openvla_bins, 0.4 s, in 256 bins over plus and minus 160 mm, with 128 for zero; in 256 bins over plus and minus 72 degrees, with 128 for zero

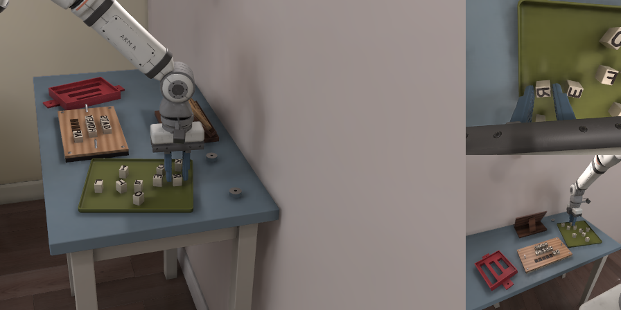R -125 44 1343, -5 87 50, -98 7 -21, 26. Base. Camera 1596, 5 -87 -49

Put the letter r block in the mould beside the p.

128 125 126 128 128 128 21 128 128 128
